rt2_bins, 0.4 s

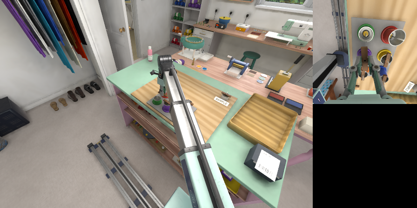R 500 623 157, 0 -1 -100, 99 11 0, 18. Base. Camera 13 225 724, 49 47 -74, 69 -73 0

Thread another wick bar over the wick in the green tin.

0 129 152 107 128 127 114 229 128 128 128
